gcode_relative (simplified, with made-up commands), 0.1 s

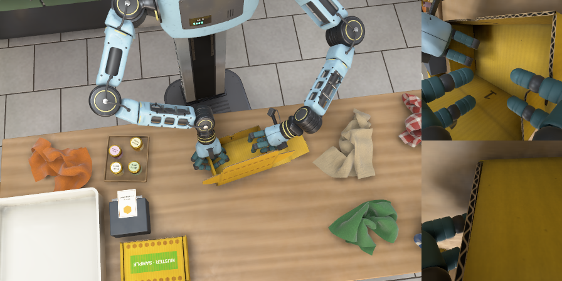R 486 -114 12, 49 -3 -87, 0 100 -4, 4, tips 19 -12 106, 19 8 104, -19 8 106, -19 -11 106. L 475 36 80, -3 -73 -68, -4 68 -73, 36, tips 18 26 111, 19 -26 111, -19 -26 111, -19 26 110. Base. Camera 863 -200 1411, -32 7 -94, 27 96 -2

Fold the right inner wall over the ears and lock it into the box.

T1 G91 G1 X0.0 Y0.0 Z0.0 A0.0 B0.0 C0.0 S0.0
T1 M100 (index) 0.0 0.6 1.1
T2 G91 G1 X0.0 Y0.0 Z0.0 A0.0 B0.0 C0.0 S36.6
T2 M100 (ring) 0.0 -0.1 0.9
